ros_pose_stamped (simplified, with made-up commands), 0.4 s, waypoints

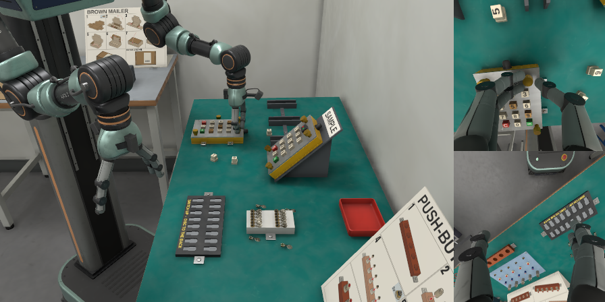R 475 -204 202, 0 0 -100, 0 100 0, 126, tips 0 -75 146, 12 74 147, -12 74 147. L 353 336 55, 0 0 -100, 43 -90 0, 15, tips 0 17 145, 12 -15 146, -12 -16 147. Base. Camera 1030 -571 679, -53 66 -54, 80 61 -4
right_pose: {position: {x: 0.4754, y: -0.2038, z: 0.2017}, orientation: {x: 0.000, y: -1.000, z: 0.000, w: 0.001}}
right_gripper: {position: 0.1261}
right_thumb: {thumb_x: 0.0000, thumb_y: -0.0749, thumb_z: 0.1456}
right_index: {index_x: 0.0115, index_y: 0.0736, index_z: 0.1467}
right_middle: {middle_x: -0.0115, middle_y: 0.0736, middle_z: 0.1467}
left_pose: {position: {x: 0.3532, y: 0.3361, z: 0.0550}, orientation: {x: -0.975, y: -0.220, z: -0.002, w: 0.001}}
left_gripper: {position: 0.0154}
left_thumb: {thumb_x: 0.0000, thumb_y: 0.0172, thumb_z: 0.1452}
left_index: {index_x: 0.0115, index_y: -0.0150, index_z: 0.1462}
left_middle: {middle_x: -0.0115, middle_y: -0.0156, middle_z: 0.1467}
base: {forward: 0.0000, left: 0.0000, turn_left: 0.000}

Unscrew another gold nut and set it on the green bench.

right_pose: {position: {x: 0.4754, y: -0.2035, z: 0.2019}, orientation: {x: 0.000, y: -1.000, z: 0.000, w: 0.001}}
left_pose: {position: {x: 0.3509, y: 0.3365, z: 0.0556}, orientation: {x: -0.973, y: 0.232, z: -0.001, w: -0.001}}
left_gripper: {position: 0.0178}
left_thumb: {thumb_x: 0.0000, thumb_y: 0.0173, thumb_z: 0.1452}
left_index: {index_x: 0.0115, index_y: -0.0160, index_z: 0.1462}
left_middle: {middle_x: -0.0115, middle_y: -0.0174, middle_z: 0.1468}
base: {forward: 0.0007, left: -0.0003, turn_left: -0.001}
